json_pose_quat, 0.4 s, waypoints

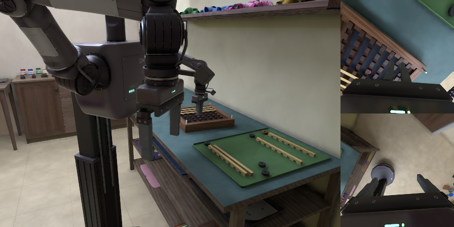R 433 -358 390, 0 0 -100, 0 -100 0, 110. L 188 601 107, 0 0 -100, -26 -97 0, 16. Base. Camera 642 -752 608, -41 85 -34, 90 44 0
{"right": {"position": [0.433, -0.358, 0.390], "rotation": [0.000, -1.000, 0.000, 0.000], "gripper": 0.110}, "left": {"position": [0.188, 0.601, 0.107], "rotation": [0.002, -0.991, 0.131, 0.002], "gripper": 0.016}, "base": [0.000, 0.000, 0.000]}

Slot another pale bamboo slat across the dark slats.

{"right": {"position": [0.433, -0.358, 0.389], "rotation": [0.000, -1.000, 0.000, 0.001]}, "left": {"position": [0.236, 0.549, 0.107], "rotation": [-0.002, -0.911, 0.413, 0.001]}}
